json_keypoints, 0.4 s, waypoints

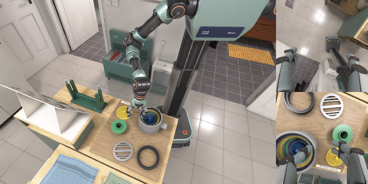R 373 -428 149, 18 -11 -98, -5 -99 10, 49, tips 0 -34 146, 12 32 147, -12 32 146. L 315 326 536, 0 0 -100, 0 -100 0, 126, tips 0 75 145, 12 -74 147, -12 -74 147. Camera 845 -447 915, -65 3 -76, 2 100 2
{"right": {"points": [351.4, -414.2, 266.5, 374.8, -393.0, 145.7, 371.0, -462.0, 152.8], "thumb": [0.0, -34.1, 145.7], "index": [11.5, 32.4, 146.6], "middle": [-11.5, 32.4, 146.5]}, "left": {"points": [315.0, 325.9, 655.9, 314.8, 252.8, 536.0, 314.8, 398.9, 535.9], "thumb": [0.0, 75.1, 145.4], "index": [11.5, -74.1, 146.5], "middle": [-11.5, -74.1, 146.5]}}

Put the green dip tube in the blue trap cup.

{"right": {"points": [376.9, -491.9, 268.6, 399.0, -467.6, 148.0, 371.6, -532.0, 150.3], "thumb": [0.0, -33.9, 145.6], "index": [11.5, 32.8, 146.5], "middle": [-11.5, 32.6, 146.4]}, "left": {"points": [314.4, 326.0, 656.0, 314.3, 252.9, 536.0, 314.2, 399.0, 536.0]}}
